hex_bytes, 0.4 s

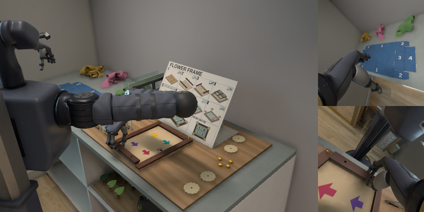R -204 696 1040, 1 100 -1, -77 0 -63, 21, tips 16 29 124, 24 65 125, 6 65 125, -10 43 56, -22 42 51. L -603 448 1446, 0 100 0, -18 0 -98, 96, tips 15 12 123, 21 -106 124, 4 -106 125, -13 -107 122, -28 -104 102. Base. Camera 748, -2 44 90, 100 5 0

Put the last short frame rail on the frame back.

7F27FB874811825801F0A800800800800800800800800800800800800800800800800800800800800800000800800800800800800800800800800800800800800800800800800
